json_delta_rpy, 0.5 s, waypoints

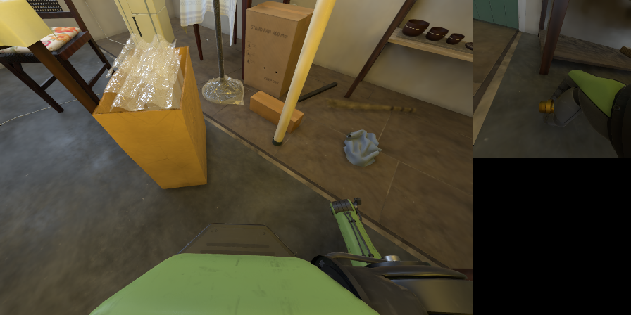R 250 -513 82, 12 -28 -95, -89 -45 2, 19, tips 15 22 124, 15 67 125, 7 45 64, -10 42 56. Base. Camera 121 2 874, 56 2 -83, 3 -100 0

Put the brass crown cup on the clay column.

{"arm": {"position": {"x": 0.5, "y": 0.0, "z": 18.8}, "grip": 0.04, "thumb": {"thumb_x": 1.1, "thumb_y": 11.9, "thumb_z": -2.1}, "index": {"index_x": 2.1, "index_y": -11.1, "index_z": -2.8}, "middle": {"middle_x": 0.0, "middle_y": 0.0, "middle_z": -0.1}, "ring": {"ring_x": 0.0, "ring_y": -0.4, "ring_z": 0.6}}, "base": {"forward": -0.1, "left": 0.0, "turn_left": 0.0}}
